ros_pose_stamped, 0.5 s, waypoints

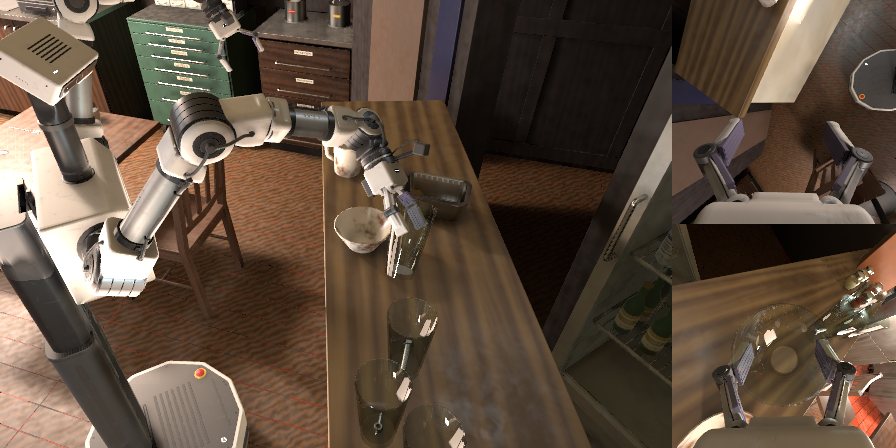R 605 -507 155, 7 -81 -58, -80 -39 45, 78. L 555 263 208, 34 -38 -86, -93 -2 -36, 96. Camera 146 -1063 779, 35 67 -66, 88 -47 0
right_pose: {position: {x: 0.6053, y: -0.5070, z: 0.1551}, orientation: {x: 0.801, y: -0.385, z: 0.231, w: 0.395}}
right_gripper: {position: 0.0777}
left_pose: {position: {x: 0.5553, y: 0.2631, z: 0.2078}, orientation: {x: 0.664, y: -0.700, z: 0.264, w: 0.011}}
left_gripper: {position: 0.0960}

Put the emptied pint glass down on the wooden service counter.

right_pose: {position: {x: 0.5635, y: -0.5315, z: 0.1383}, orientation: {x: 0.758, y: -0.523, z: 0.280, w: 0.270}}
right_gripper: {position: 0.0679}
left_pose: {position: {x: 0.5550, y: 0.2629, z: 0.2080}, orientation: {x: 0.664, y: -0.700, z: 0.264, w: 0.010}}
